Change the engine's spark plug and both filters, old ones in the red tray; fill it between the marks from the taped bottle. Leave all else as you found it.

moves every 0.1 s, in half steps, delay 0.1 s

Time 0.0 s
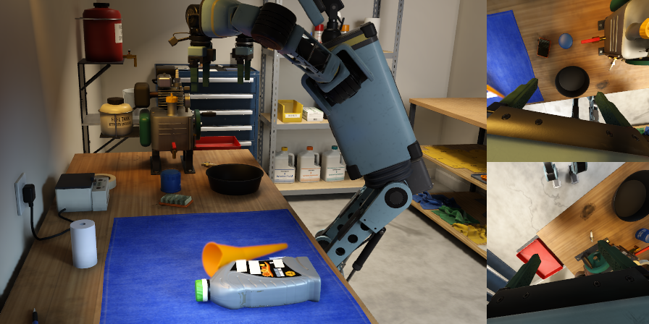C517 R503565732499600500479500402110e536523801 L469560647499600500521500598110e521510590

hold
R500492500e494514499 L500492500e507480504
R502474499e484526496 L502472500500500502500e520446513
R502458499501500502500e486520490 L502454500e529420517
R502454500e493506488 L502450500501500502500e526418519
R500460500e499500487 L500460500e520428519
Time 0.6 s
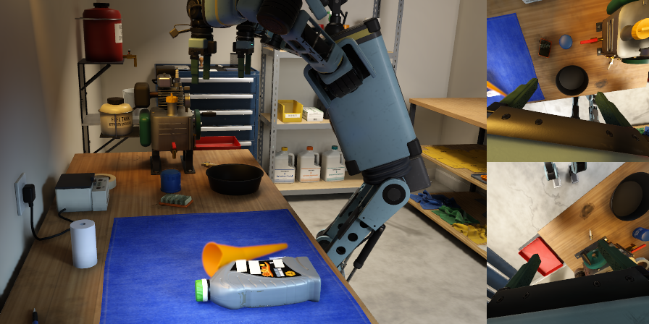C517 R504558732498600501479500402110e534526800 L469553647498600500521501598110e524500592

R498480500500500498500e498508489 L499480498499500498500e508450518
R498500500499500498500e496522491 L496500499e499478514
R498508501e495522497 L496508501e497496505
L500504500500500498500
hold
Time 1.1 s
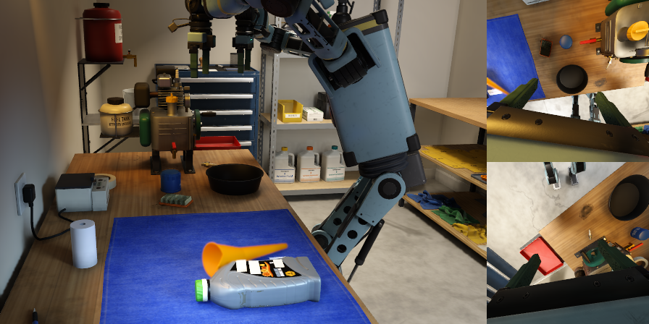C517 R503555732499600500478500402110e533529797 L469550647500600499521501598110e527489596

hold
hold
B501497503
B504492509
B507487515
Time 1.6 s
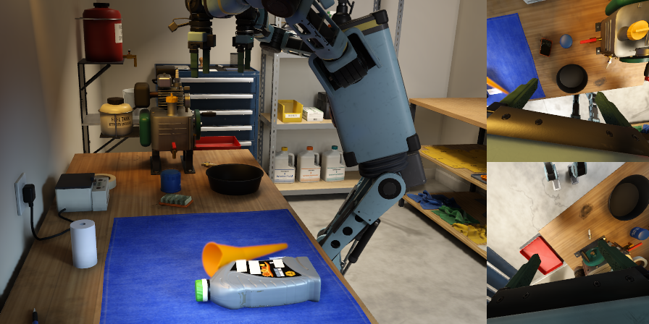C517 R503555732499600500479500402110e533529798 L469550647500600500520500598110e527489596

B509482521
L497500503 B512477526
B514473530
B516470534
B517468537
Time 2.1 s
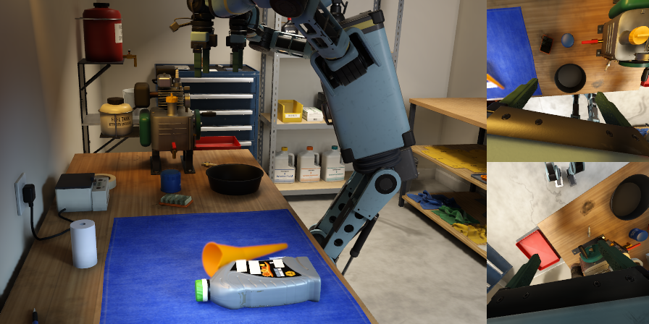C517 R496555735499600500488500401110e521529803 L470549647500600500511500599110e532489601

B518466540
B519465541
B519465540
B518465539
B517467538
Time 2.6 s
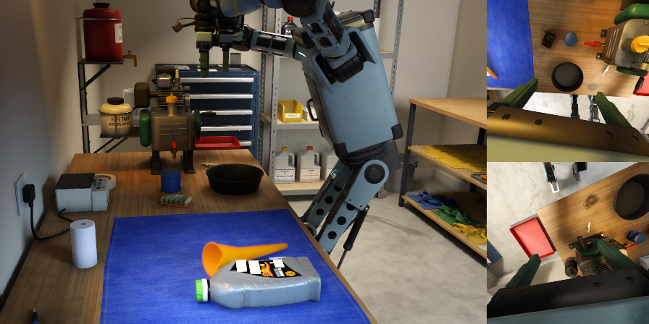C517 R485555739499600500503500400110e499529809 L472549648500600500496500600110e540489612

B516470535
B515473531
B512476527
B510480522
B507486517
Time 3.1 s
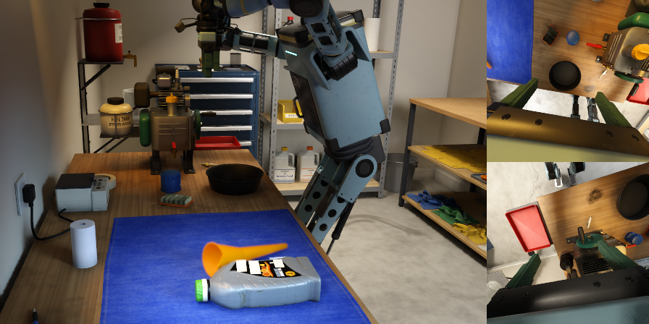C517 R475555741499600499516499401110e480529812 L474550649500600500484500599110e546489622

B505491511
hold
hold
hold
hold
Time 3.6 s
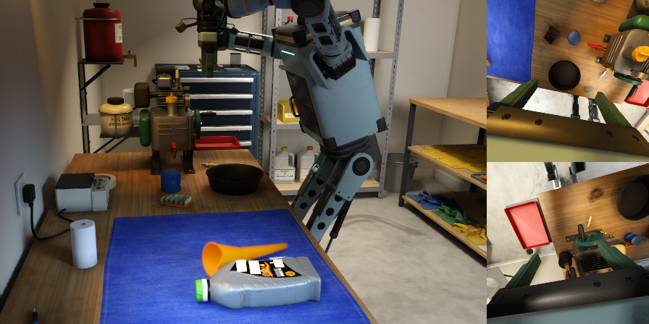C517 R473555740499600499518500402110e475529812 L474549649500600500481500598110e547489624

hold
hold
hold
hold
R493512519e504490528 L515516489504498501500e514518477
R486526544e511480558 L528534478505498503500e529540454
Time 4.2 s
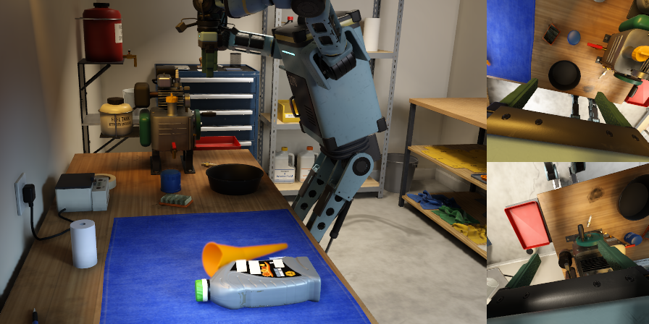C517 R473555740499600499518500402110e475529812 L474549649500600500481500598110e547489624

R480542569e519474587 L546554464509496504500e550552438
R473552586e524492596 L558566454511496505500e567560436
R472556594e525518592 L561572451513494507500
R472558594500500498500 L561574451513494507460
R472558594 L563574451513494505460
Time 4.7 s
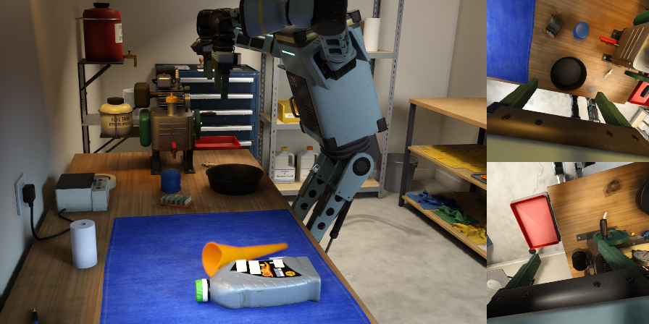C517 R467566759499600499518500402110e480527834 L487564639495600508478491597110e562504609

R472560594 L563576451513496505464
R472558594 L561572451513496505500
R472556592 L563572451511494505500
R476546575 L563574451511494505500
R483532554 L563576451513494505500e579650513
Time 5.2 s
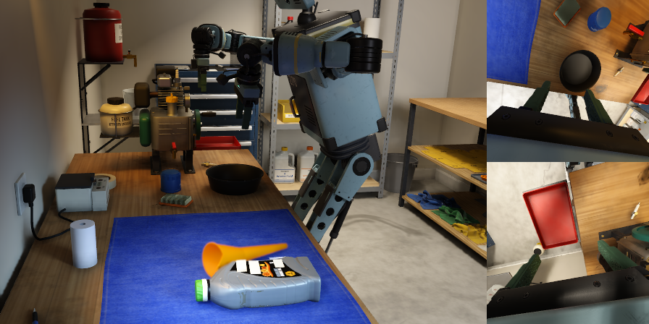C517 R459582785500600499518499402110e490538855 L503584625489597520474477594065e585532599

R492516527 L561576449513494505500
L561574451511496505500
L554566461511498507500
L546560472513500507500
L530548493515504508500
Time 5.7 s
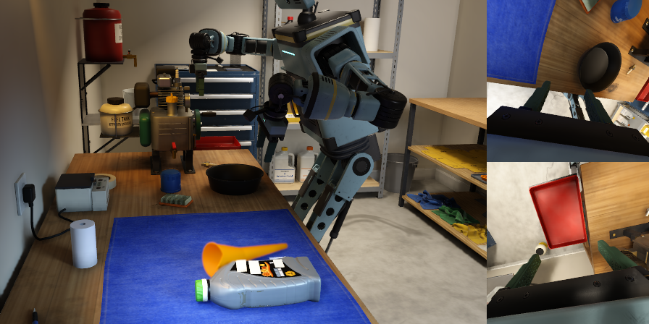C517 R457587792500600500518500402110e494540860 L519604612482593531472464589065e605567606

L515536516516508510500
L499522541515514514500
L485510562517520516500
L472498582519524517500
L465492595521526517500
